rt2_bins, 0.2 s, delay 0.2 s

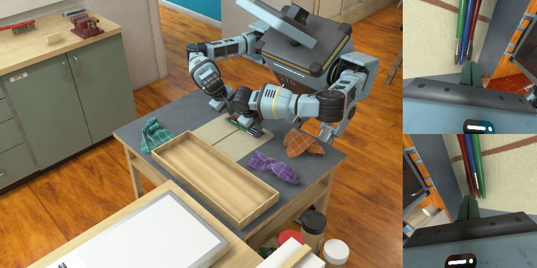R 448 -89 894, -45 0 -89, 89 0 -45, 2. L 447 79 895, -45 1 -89, -89 1 45, 2. Base. Camera 1425 945 1890, -48 -62 -62, -76 65 -6

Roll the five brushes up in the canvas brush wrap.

0 130 128 125 127 134 128 246 131 128 125 127 134 128 246 128 128 128
